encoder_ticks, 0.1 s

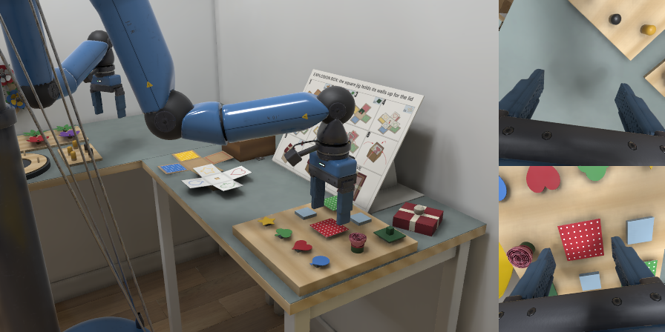R joints 47 9 90 0 -99 -31, 364 -516 72, 0 0 -100, 26 96 0, 74. L joints 29 -4 115 0 -111 -15, 361 374 128, 0 0 -100, -25 97 0, 94. Torso joints 752. Base. Camera -368 -1041 533, 64 67 -37, 71 -70 -3
2579,2153,3066,2049,921,1690,74,2382,2005,3356,2048,782,1881,94,752,0,0,2048

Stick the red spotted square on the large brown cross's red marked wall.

2576,2150,3050,2047,946,1693,67,2382,2005,3355,2048,782,1881,94,752,0,0,2048
